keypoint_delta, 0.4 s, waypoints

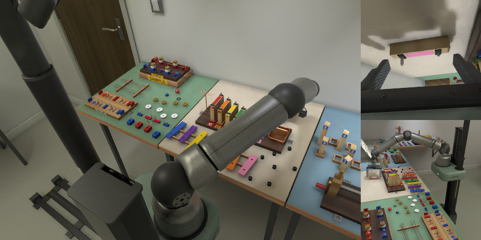R 333 770 938, -45 72 53, -77 0 -64, 108. Base. Camera 810, -8 65 76, 99 12 0

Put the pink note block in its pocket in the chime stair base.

R443461516633549387574546549 B500500500
